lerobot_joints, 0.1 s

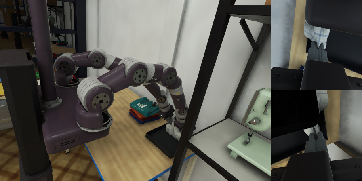R joints 3 63 24 59 28 11 -123, 638 -198 99, 42 7 -91, 90 6 42, 6. L joints -28 75 18 40 -13 20 -49, 630 -96 102, 44 -15 -89, -90 -6 -44, 3. Torso joints 837. Base. Camera -124 -659 711, 55 72 -41, 82 -56 11
{"right_j1.pos": 2.7, "right_j2.pos": 62.9, "right_j3.pos": 23.7, "right_j4.pos": 59.2, "right_j5.pos": 27.8, "right_j6.pos": 10.6, "right_j7.pos": -123.2, "right_grip.pos": 6, "left_j1.pos": -28.2, "left_j2.pos": 74.8, "left_j3.pos": 17.9, "left_j4.pos": 40.0, "left_j5.pos": -13.3, "left_j6.pos": 20.3, "left_j7.pos": -48.9, "left_grip.pos": 3, "t1.pos": 836.9, "forward.pos": 0.0, "left.pos": 0.0, "turn_left.pos": 0.0}

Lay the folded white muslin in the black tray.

{"right_j1.pos": 2.9, "right_j2.pos": 58.0, "right_j3.pos": 32.9, "right_j4.pos": 57.0, "right_j5.pos": 36.4, "right_j6.pos": 8.5, "right_j7.pos": -132.1, "right_grip.pos": 8, "left_j1.pos": -29.2, "left_j2.pos": 71.1, "left_j3.pos": 22.7, "left_j4.pos": 42.7, "left_j5.pos": -18.6, "left_j6.pos": 16.5, "left_j7.pos": -42.7, "left_grip.pos": 1, "t1.pos": 836.8, "forward.pos": 0.0, "left.pos": 0.0, "turn_left.pos": 0.0}
